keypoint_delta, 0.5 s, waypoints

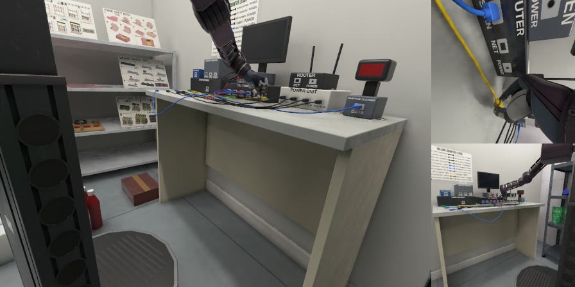R 194 59 830, 30 76 -57, 89 0 47, 3, tips 13 28 104, 14 50 105, 5 37 56, -8 33 51, -18 33 46. Base. Camera 939, 2 31 95, 100 -6 0

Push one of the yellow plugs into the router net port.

R495472457556498531539498538t502512496i501487495m500500497r500501498l500501498 B500500500
